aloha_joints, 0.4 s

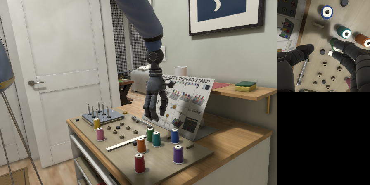R joints 99 47 -121 98 -65 2 -65, 763 -361 129, 0 0 -100, -90 -44 0, 45, tips 0 -35 176, 15 33 178, -15 33 178. Torso joints 822. Camera 344 -1099 422, 40 89 -21, 90 -42 -8
[1.727, 0.818, -2.115, 1.719, -1.129, 0.042, -1.143, 0.30, 0.000, -0.035, 0.176, 0.015, 0.033, 0.178, -0.015, 0.033, 0.178, 0.822]

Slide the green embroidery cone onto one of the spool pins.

[1.682, 0.858, -2.075, 1.770, -1.147, -0.011, -0.798, 0.30, 0.000, -0.035, 0.176, 0.015, 0.034, 0.178, -0.015, 0.033, 0.177, 0.822]
